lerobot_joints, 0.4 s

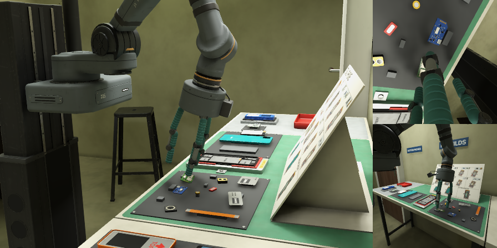R joints 11 6 39 121 -19 43 2, 437 -123 45, -29 0 -96, -38 -92 11, 64. Torso joints 807. Base. Camera 781 -1026 358, -34 91 -22, 94 34 -3
{"j1.pos": 11.2, "j2.pos": 5.7, "j3.pos": 38.5, "j4.pos": 120.8, "j5.pos": -18.7, "j6.pos": 42.9, "j7.pos": 1.9, "grip.pos": 50, "t1.pos": 806.7, "forward.pos": 0.0, "left.pos": 0.0, "turn_left.pos": 0.0}

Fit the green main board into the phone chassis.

{"j1.pos": 11.2, "j2.pos": 5.6, "j3.pos": 40.1, "j4.pos": 120.4, "j5.pos": -19.0, "j6.pos": 42.4, "j7.pos": 1.5, "grip.pos": 50, "t1.pos": 806.6, "forward.pos": 0.0, "left.pos": 0.0, "turn_left.pos": 0.0}
